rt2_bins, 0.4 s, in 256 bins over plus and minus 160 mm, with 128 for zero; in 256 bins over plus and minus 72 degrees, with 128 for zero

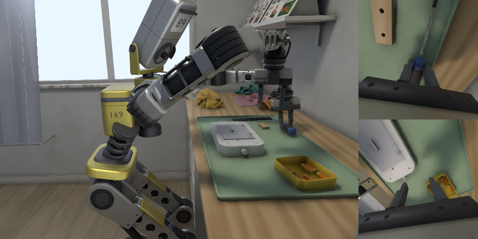R 447 -150 183, -1 0 -100, 96 -28 -1, 52. L 616 108 31, 10 -7 -99, 99 -4 10, 27. Base. Camera 136 -999 383, 1 96 -27, 100 -2 -2

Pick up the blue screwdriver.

0 128 128 128 128 128 128 134 118 125 165 136 114 88 255 128 128 128
